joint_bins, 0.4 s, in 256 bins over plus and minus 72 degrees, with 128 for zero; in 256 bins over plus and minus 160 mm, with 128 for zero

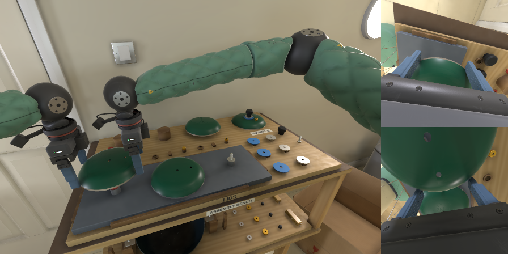R joints 109 7 -98 98 -73 82 0, 641 232 120, 0 -1 -100, 100 -2 0, 91. L joints 122 69 -114 120 101 -90 -41, 642 398 121, 1 1 -100, 100 0 1, 91. Torso joints 473. Base. Camera 182 187 455, 85 -23 -47, -28 -96 -4

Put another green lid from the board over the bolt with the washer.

126 128 126 133 125 124 134 209 125 132 127 134 123 130 130 208 128 128 128 128
